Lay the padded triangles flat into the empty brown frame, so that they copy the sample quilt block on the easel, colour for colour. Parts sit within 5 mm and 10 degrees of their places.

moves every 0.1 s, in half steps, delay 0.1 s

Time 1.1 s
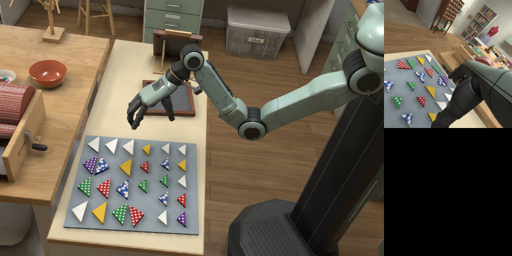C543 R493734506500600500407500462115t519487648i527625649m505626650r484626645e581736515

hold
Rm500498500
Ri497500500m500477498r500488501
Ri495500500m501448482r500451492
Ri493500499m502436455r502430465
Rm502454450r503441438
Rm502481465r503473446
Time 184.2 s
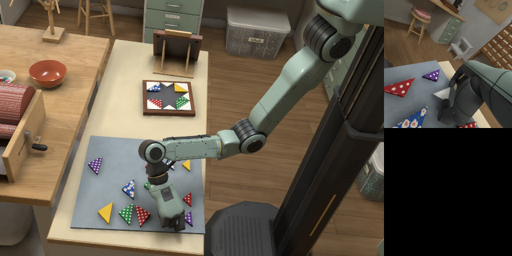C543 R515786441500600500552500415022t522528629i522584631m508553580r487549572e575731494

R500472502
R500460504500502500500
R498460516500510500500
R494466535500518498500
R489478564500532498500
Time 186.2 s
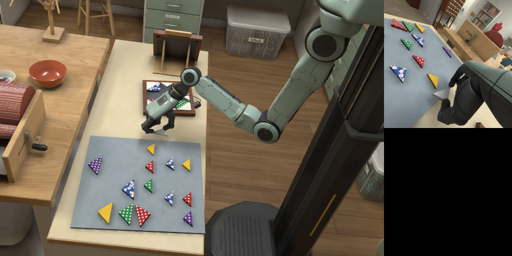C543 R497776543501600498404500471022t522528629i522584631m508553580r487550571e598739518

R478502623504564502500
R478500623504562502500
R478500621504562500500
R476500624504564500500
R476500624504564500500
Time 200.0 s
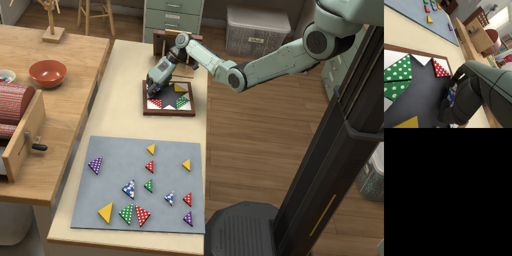C543 R493783607484598514433500426023t522527629i522585631m508553581r487550571e573717559

Rt500497500i500504500m500500503r500499503
Rm500500505r500499505
Rm500500506r500499506
hold
hold
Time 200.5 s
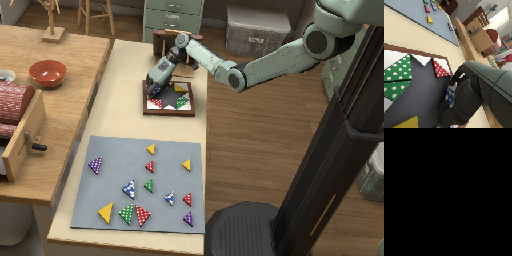C543 R493783607484598514433500426028t522524629i522589631m508553587r487548577e573717559

R500494500
R500488500
R504482504m500500501r500500501
R507478505
R505482506m500500501r500500501
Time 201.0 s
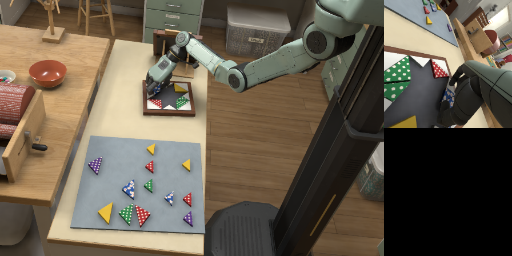C543 R493780607484598514432500426028t522524629i522589631m508553588r487548578e574717559

R502490502m500500501r500500501
hold
hold
hold
R500498500
R499496494500502498500
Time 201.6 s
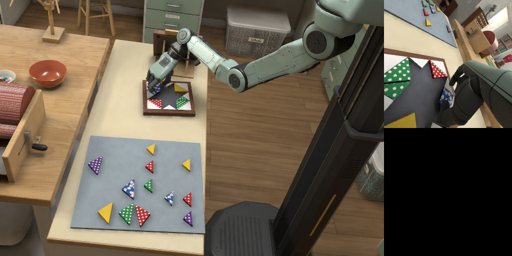C543 R494778608484598514433500426028t522524629i522589631m508553589r487548579e574717559

R495494474500504498500
R488492451498508498500
R482492417498514498500
R477492390498518498500
R476496376496520498500
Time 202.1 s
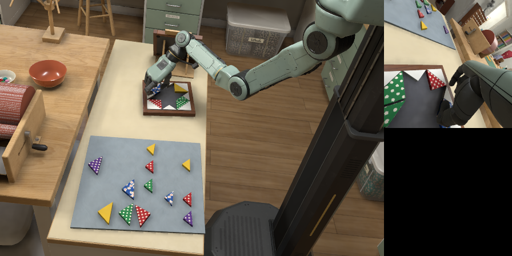C543 R491777594487598514426500432028t522524629i522589631m508553589r487548580e577726546

R473498372496520498500
R473502372496522496500
R473502374496522496500
R473500372496520498500
R473500372494520501500
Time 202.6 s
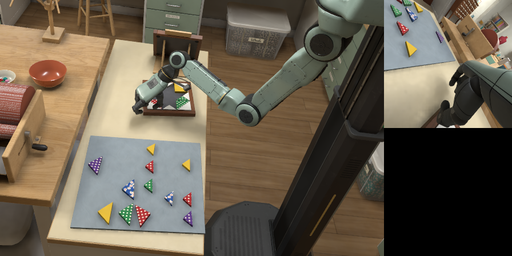C543 R484776558493599513414501449028t522524629i522589631m508553589r487548580e584734526

R473500374494520499500
R473500372496520498500
R475500374496520500500
R475500374494522501500
R473500372494522499500
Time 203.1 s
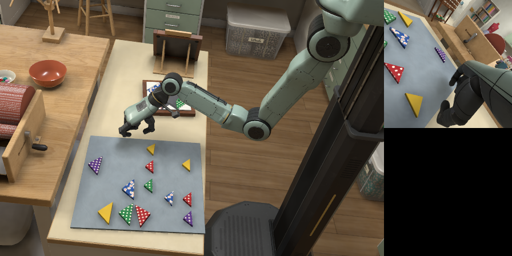C543 R477776523497599510405501467028t522524629i522589631m508553589r487548580e588737513

R473500372494520499500
R475500374494520501500
R475500374494520501500
R473498374494520501500
R473500374494522501500
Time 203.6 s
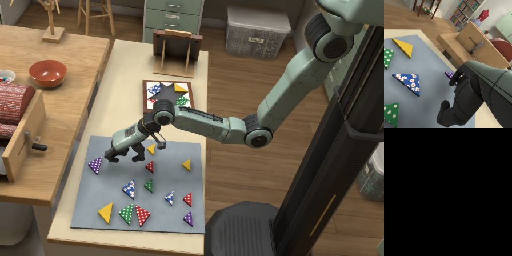C543 R470776487500600506401501487028t522524629i522589631m508553589r487548580e581735503

R473502374494522501500
R475504374494520501500
R476512382494518503500
R480520394496518502500
R485522423496512500500
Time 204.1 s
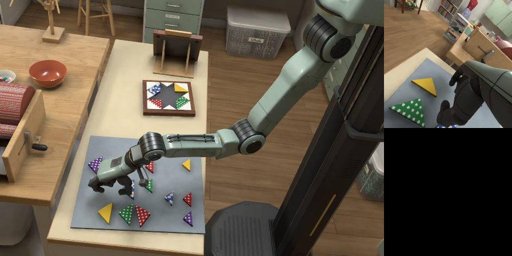C543 R463779453500600502400500507028t522524629i522589631m508553589r487548580e570728488

R491520457496506500500
R496514482498504502500
R500508498
hold
hold
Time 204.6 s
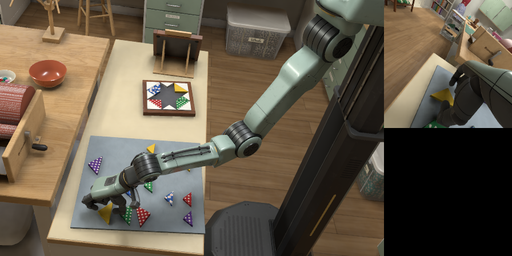C543 R461783444500600500401500513028t522524629i522589631m508553589r487548580e568726484

hold
R494510501
R490520503
R492520503
R498516500
